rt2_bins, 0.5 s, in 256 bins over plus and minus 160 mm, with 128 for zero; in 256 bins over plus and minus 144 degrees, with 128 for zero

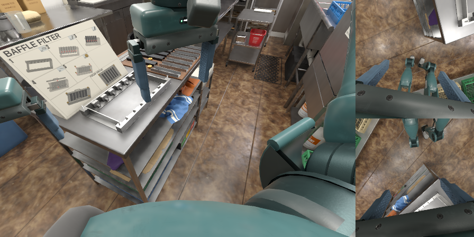R 313 -162 328, 0 0 -100, 0 100 0, 110. L 396 128 239, 0 0 -100, 0 -100 0, 110. Base. Head -30 46. Camera 99 -40 491, 60 -35 -72, -50 -87 0

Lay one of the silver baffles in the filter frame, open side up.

0 128 128 128 128 128 128 0 128 128 128 128 128 128 0 137 65 136 128 128
